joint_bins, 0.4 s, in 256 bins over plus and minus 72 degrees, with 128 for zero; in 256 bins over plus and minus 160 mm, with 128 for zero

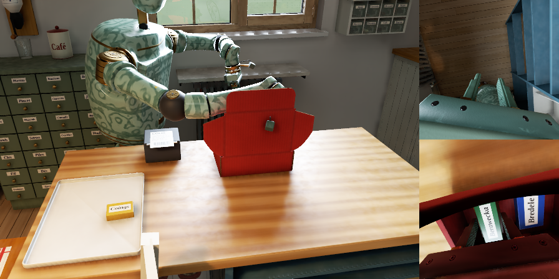R joints 89 30 -67 62 112 -120 135, 648 -263 40, 0 0 -100, -91 -41 0, 51. L joints 90 54 -80 128 108 -111 111, 456 213 47, 19 1 -98, 4 -100 0, 36. Torso joints 223. Base. Camera 750 -1261 593, -25 85 -45, 96 28 -2

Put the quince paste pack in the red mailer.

129 128 128 129 130 126 129 119 128 128 128 128 128 128 128 84 128 128 128 128
